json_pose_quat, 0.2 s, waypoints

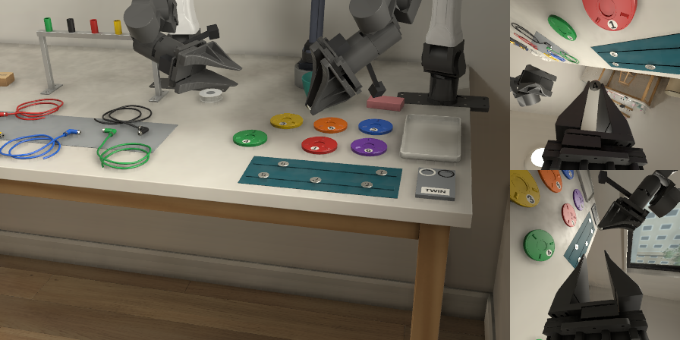R 346 -94 138, 26 91 -31, 6 31 95, 32. L 394 72 103, 35 -75 -56, 78 57 -28, 19. Camera 1526 290 570, -85 -25 -46, -26 96 -4
{"right": {"position": [0.346, -0.094, 0.138], "rotation": [0.089, 0.102, 0.804, 0.579], "gripper": 0.032}, "left": {"position": [0.394, 0.072, 0.103], "rotation": [0.346, 0.343, 0.815, -0.316], "gripper": 0.019}}

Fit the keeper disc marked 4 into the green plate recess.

{"right": {"position": [0.348, -0.068, 0.137], "rotation": [0.099, 0.109, 0.757, 0.637]}, "left": {"position": [0.386, 0.055, 0.108], "rotation": [0.391, 0.386, 0.756, -0.355], "gripper": 0.017}}
